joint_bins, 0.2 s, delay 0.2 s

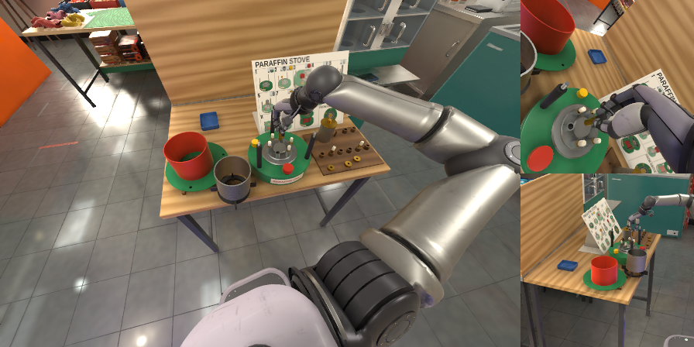R joints 149 74 44 114 -89 -61 27, 485 -247 198, 0 0 -100, 98 20 0, 4, tips 13 30 104, 20 46 105, 5 47 105, -8 36 47. Torso joints 707. Base. Head -22 55. Camera 117 -29 561, 53 -21 -82, -38 -93 0

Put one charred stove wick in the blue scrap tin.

128 128 128 128 128 128 128 0 128 128 128 128 128 128 128 128 128 128 128 128 128 145 139 143 128 128
